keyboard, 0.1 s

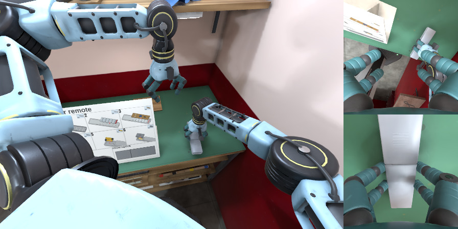R 120 588 339, -1 100 0, -100 -1 -6, 42, tips 19 -29 130, 19 29 131, -19 29 131, -19 -29 131. L -23 306 345, 0 100 0, 88 0 48, 60, tips 19 38 120, 19 -38 120, -19 -38 120, -19 38 120. Base. Head 31 50. Camera 627, 0 77 63, 100 0 0

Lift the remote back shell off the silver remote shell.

R> f4 x15 L> d4 f8 w7 k1 x1
